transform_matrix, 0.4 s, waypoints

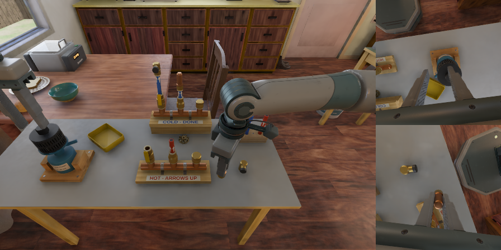R 459 -107 101, 0 0 -100, -86 51 0, 19. L 497 410 258, 0 0 -100, 0 100 0, 45. Base. Head 0 43. Camera 138 1 588, 73 0 -69, 0 -100 0
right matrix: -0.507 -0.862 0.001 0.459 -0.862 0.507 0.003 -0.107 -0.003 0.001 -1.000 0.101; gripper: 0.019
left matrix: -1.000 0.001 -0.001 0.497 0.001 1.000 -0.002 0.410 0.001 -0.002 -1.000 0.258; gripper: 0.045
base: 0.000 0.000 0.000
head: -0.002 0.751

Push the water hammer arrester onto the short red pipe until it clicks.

right matrix: -0.506 -0.862 0.001 0.489 -0.862 0.506 0.005 -0.022 -0.005 0.002 -1.000 0.192; gripper: 0.000
left matrix: -1.000 0.001 -0.001 0.497 0.001 1.000 -0.003 0.410 0.001 -0.003 -1.000 0.258
